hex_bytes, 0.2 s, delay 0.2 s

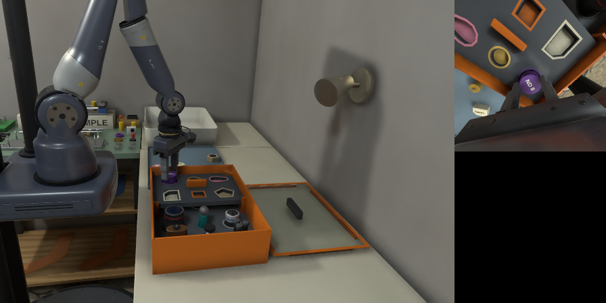R -148 436 925, 0 100 0, -37 0 -93, 42. Base. Camera 533, 2 36 93, 100 -7 0

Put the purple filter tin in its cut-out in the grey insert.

7FA80182E800800800B67800800800
